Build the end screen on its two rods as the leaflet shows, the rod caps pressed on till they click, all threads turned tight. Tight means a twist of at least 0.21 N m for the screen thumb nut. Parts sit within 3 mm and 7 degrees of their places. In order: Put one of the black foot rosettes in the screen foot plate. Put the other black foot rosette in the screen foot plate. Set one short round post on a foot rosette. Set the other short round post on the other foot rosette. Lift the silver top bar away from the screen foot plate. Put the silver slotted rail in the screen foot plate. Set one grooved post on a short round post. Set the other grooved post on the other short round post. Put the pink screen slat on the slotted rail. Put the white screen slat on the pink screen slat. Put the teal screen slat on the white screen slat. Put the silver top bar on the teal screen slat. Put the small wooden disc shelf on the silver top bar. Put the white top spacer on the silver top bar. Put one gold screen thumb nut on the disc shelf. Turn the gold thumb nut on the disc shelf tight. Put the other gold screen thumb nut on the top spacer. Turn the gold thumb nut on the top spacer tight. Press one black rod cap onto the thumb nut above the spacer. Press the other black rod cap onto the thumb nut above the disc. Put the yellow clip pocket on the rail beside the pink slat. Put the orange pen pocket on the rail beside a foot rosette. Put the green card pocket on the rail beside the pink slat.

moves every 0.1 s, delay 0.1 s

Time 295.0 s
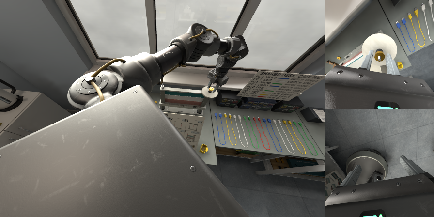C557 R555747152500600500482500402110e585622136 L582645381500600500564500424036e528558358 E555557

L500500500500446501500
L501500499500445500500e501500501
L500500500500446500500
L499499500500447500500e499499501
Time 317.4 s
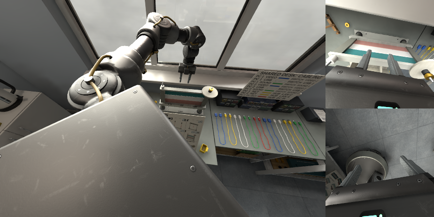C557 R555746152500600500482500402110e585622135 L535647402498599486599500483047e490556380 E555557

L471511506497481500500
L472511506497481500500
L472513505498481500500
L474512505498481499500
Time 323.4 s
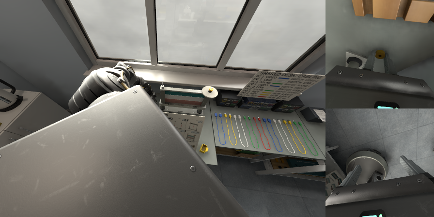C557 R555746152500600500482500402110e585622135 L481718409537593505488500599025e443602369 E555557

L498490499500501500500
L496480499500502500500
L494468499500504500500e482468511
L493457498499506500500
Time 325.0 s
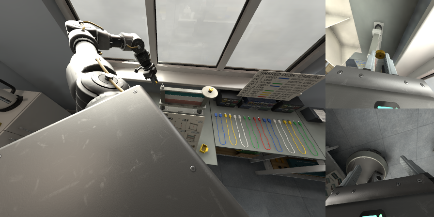C557 R555746151500600500482500402110e586622135 L487643400535593490529500596025e417557372 E555557

L525459483499508500500
L525473483499506500500
L521491486499504500500
L515504490500503500500
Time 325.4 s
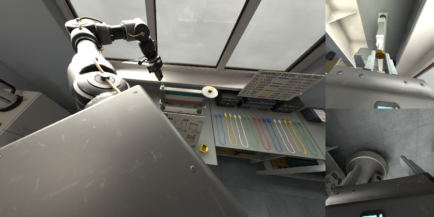C557 R555747152500600500482500402110e585622136 L496631394534593486537500593025e419557373 E555557

L507510496
L501510499
L499509500
L500506500
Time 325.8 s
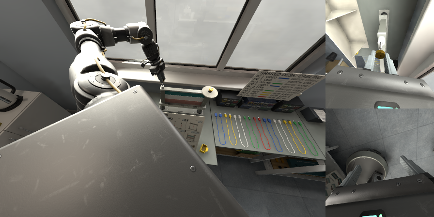C557 R555746151500600500482499402110e585622135 L498635392534593486539500592025e422559374 E555557

L500503500
hold
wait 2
L500501500
L500503500501500501500
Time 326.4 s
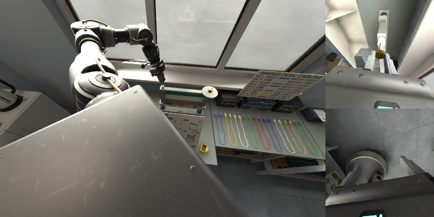C557 R555747151500600500482500402110e585622135 L498636392534593486538500592025e422559374 E555557

L500505499
L500505499501500501500
L500505500500500501500
L500504500
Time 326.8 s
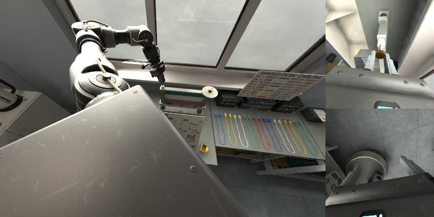C557 R555747151500600500482500402110e585622135 L498638392533594487538499592025e422559374 E555557

hold
hold
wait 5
L500503499
L500507499
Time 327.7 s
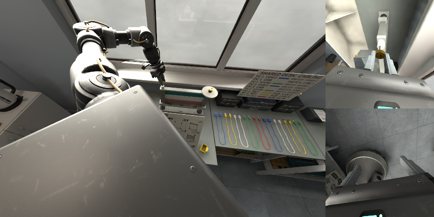C557 R555747151500600500482500402110e585622135 L498639392532594487538500592025e423560375 E555557

L499510500
L499509500
L499507500
L500505499
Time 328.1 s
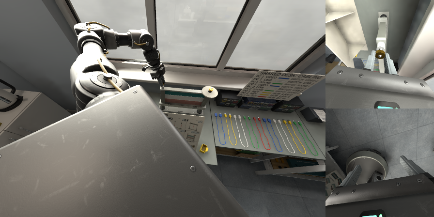C557 R555747151500600500482500402110e585622135 L498643392533594487538500592025e423561375 E555557

hold
L499501499
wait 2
L499501499500500500511
hold
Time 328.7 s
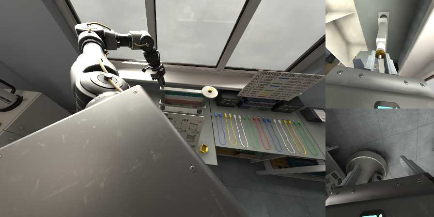C557 R555747152500600500482500402110e585622135 L498644392533594487538500592025e423561375 E555557

hold
L500500500
L500500501501500501500
L500500501501500503500
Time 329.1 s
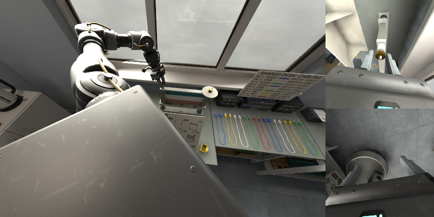C557 R555746151500600500482500402110e586622135 L498644392532594487538500592036e423561375 E555557

L500499500502500505500
L500499500502500506500
L500500500503500507500e512499506
L499501500503500508500
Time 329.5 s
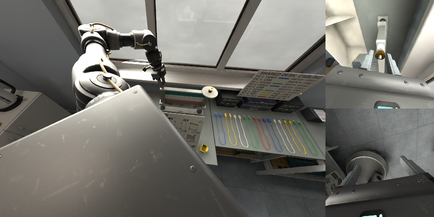C557 R555746151500600500482500402110e586622135 L498644392526596489538500592036e426562376 E555557

L499500500503500507500
L499500500503500507500
L499499501503500507500
L499499500503500507500
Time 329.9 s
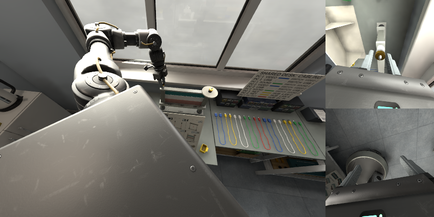C557 R555746152500600500482500402110e585622135 L497644392515599494538500592036e431562378 E555557

L499500500503500508500
L499500500502500508500
L500500501502500507500
L500500500502500506500e513496504
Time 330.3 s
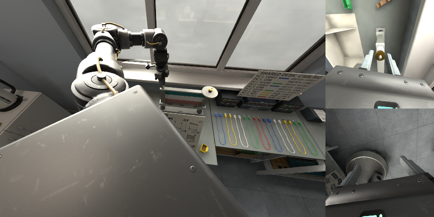C557 R555746152500600500482500402110e585622135 L497644392505600498538500592036e437563380 E555557

L499499500502500504500
hold
hold
hold
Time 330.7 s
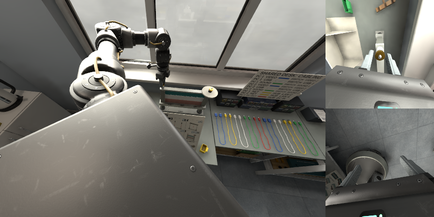C557 R555746152500600500482500402110e585622135 L497644392500600500538500592036e440562381 E555557

hold
L500501500500479500500e501493501
L500500500500457500500e502485502
L501499500500447500500e503485502
Re500501500 L500499500500446500500e502488501
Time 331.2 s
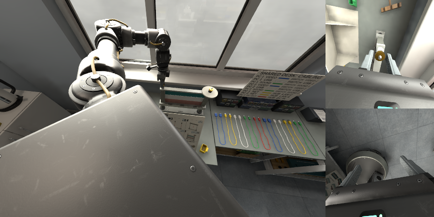C557 R555746151500600500482499402110e585622135 L497644392500600500510500600036e441559381 E555557

L500500500500445500500
L500500500500446500500
L500500500500446500500
L499500500500450500500
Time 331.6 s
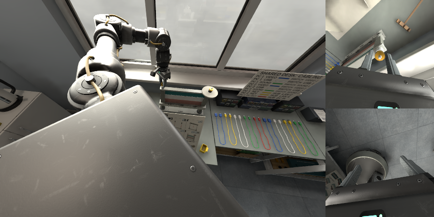C557 R555746152500600500482500402110e586622135 L497644392500600500436500577036e441557381 E555557

L499500500500468500500
L500500500500488500500
hold
hold
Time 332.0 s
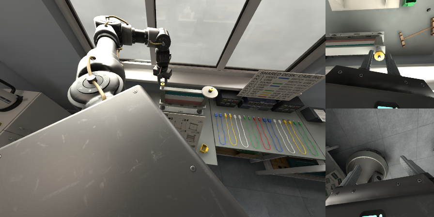C557 R555746152500600500482500402110e586622135 L497644392500600500408500539036e441557381 E555557

L500500500500500500464
hold
hold
hold
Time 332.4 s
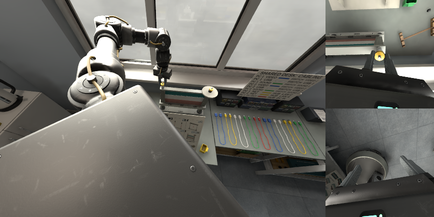C557 R555746151500600500482500402110e586622135 L497644392500600500408500538025e441557381 E555557

L500500500500504500500
L500500500500523500500e500495500
L500500500500543500500
L500500500500553500500
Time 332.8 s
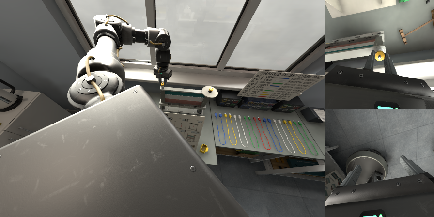C557 R555746152500600500482500402110e586621135 L497644392500600500418500558025e441556381 E555557

L500500500500555500500
L500500500500555500500
L500500500500555500500
L500500500500555500500e500495499
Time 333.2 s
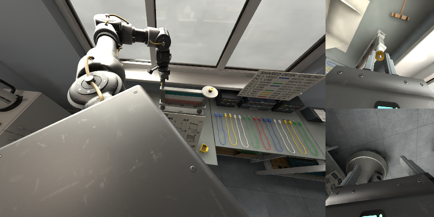C557 R555746151500600500482500402110e586621135 L497644392500600500484500599025e441556381 E555557

L500500500500555500500
L500500499500554500500
L499500499500554500500
L499500499500555500500
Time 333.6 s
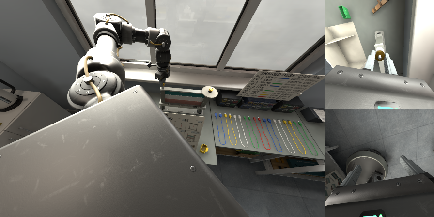C557 R555747151500600500482500402110e586622135 L497644392500600500559500580025e442555381 E555557

L499500499500556500500
L499500499500555500500
L500500499500554500500e501496501
L500500499500555500500
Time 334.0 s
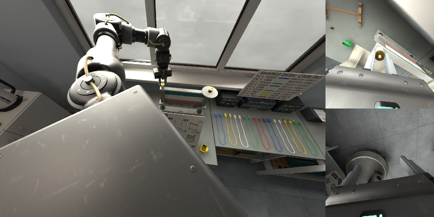C557 R555747151500600500482499402110e585622135 L497644392500600500599500513025e441555381 E555557

L499500499500555500500
L499500499500555500500
L499500499500555500500
Re501500500 L499500499500555500500e502496500
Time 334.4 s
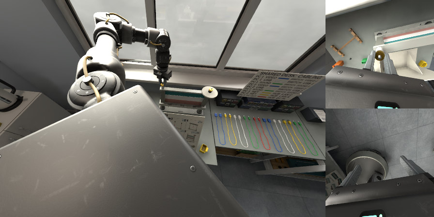C557 R555747151500600500482499402110e585622136 L497644392500600500571500430025e441555381 E555557

L499500499500555500500
L499500499500555500500
L499500499500555500500
L499500499500555500500
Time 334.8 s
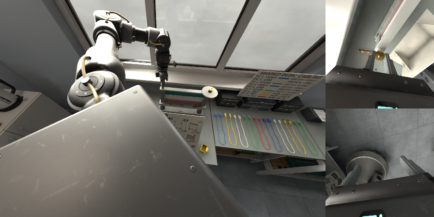C557 R555747151500600500482499402110e585622136 L497644392500600500509500400025e442554381 E555557

L499500500500554500500
Re501500500 L499500500500554500500e502496500
L499500500500555500500
L499500500500555501500
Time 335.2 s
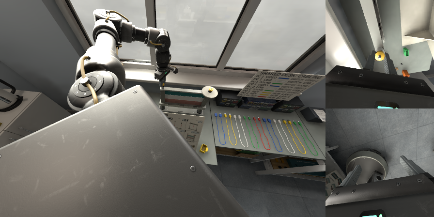C557 R555747152500600500482500402110e586622136 L497644392500600500435500424025e442553382 E555557

L499500500500552501500
L499500500500533500500
L499500500500512500500
hold
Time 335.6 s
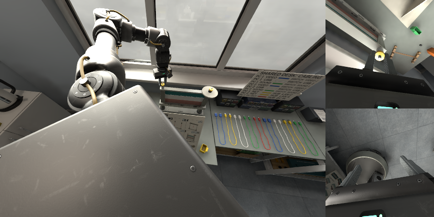C557 R555746152500600500482500402110e586622136 L497644392500600500404500473025e442552381 E555557

hold
L499500500500500500511
hold
hold
hold
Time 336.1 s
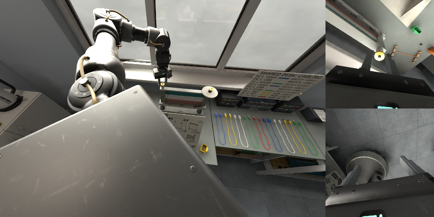C557 R555746152500600500482500402110e586622136 L497644392500600500404500474036e442552381 E555557

L501500500500488500500
L501500500500468500500
Re500500500 L500500500500452500500e501499500
L500500500500447500500
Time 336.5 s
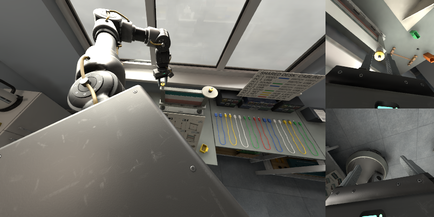C557 R555746152500600500482500402110e586622136 L497644392500600500411500454036e442553381 E555557

L500499500500447500500
L500500499500446500500
L500500500500445500500
L500500500500445500500
